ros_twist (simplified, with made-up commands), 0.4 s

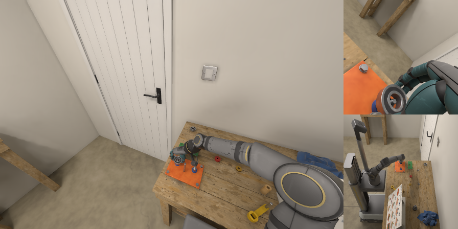R 369 304 54, 0 0 -100, 0 100 0, 40, tips 13 12 105, 20 64 105, 5 64 105. Base. Camera 20 193 644, 74 31 -60, 39 -92 0

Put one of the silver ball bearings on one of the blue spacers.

twist: {linear: {x: 0.000, y: 0.000, z: -0.024}, angular: {x: 0.00, y: 0.00, z: 0.00}}
gripper: {position: 0.025}
thumb: {thumb_x: 0.000, thumb_y: 0.000, thumb_z: 0.000}
index: {index_x: 0.000, index_y: 0.000, index_z: 0.000}
middle: {middle_x: 0.000, middle_y: 0.000, middle_z: 0.000}
cmd_vel: {linear: {x: 0.000, y: 0.000}, angular: {z: 0.000}}
